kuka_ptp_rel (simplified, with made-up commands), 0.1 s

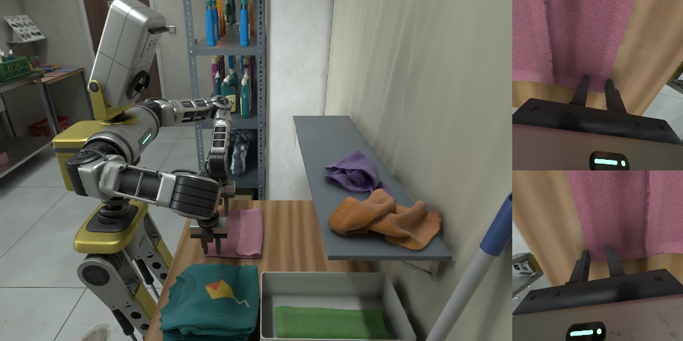R joints 95 27 -128 125 -111 51 13, 293 -73 846, 1 14 -99, 100 0 1, 29. L joints 85 43 -118 128 -113 68 0, 296 148 846, 0 -1 -100, -100 0 0, 29. Torso joints 444. Base. Camera 462 -931 1559, -3 89 -45, 100 3 -1

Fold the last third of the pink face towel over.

R: PTP_REL {A1 -0.14, A2 0.01, A3 -0.04, A4 0.02, A5 -0.33, A6 -0.03, A7 0.20}
R: GRIP(23.4)
L: PTP_REL {A1 0.08, A2 -0.51, A3 0.01, A4 -0.09, A5 0.12, A6 0.54, A7 0.37}
L: GRIP(23.9)
